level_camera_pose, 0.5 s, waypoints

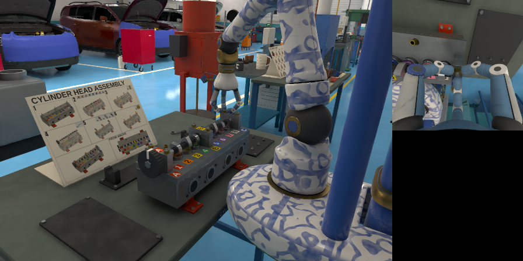R 114 329 1033, 1 100 0, 85 -1 53, 16, tips 0 -16 132, 14 8 132, -14 8 132. Base. Camera 507, 1 37 93, 100 -2 0
R529582508501600500585499553016t500500500i500500500m500500500 B500500500

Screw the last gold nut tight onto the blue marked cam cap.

R529582508500600500490500600017i501501500 B501501501
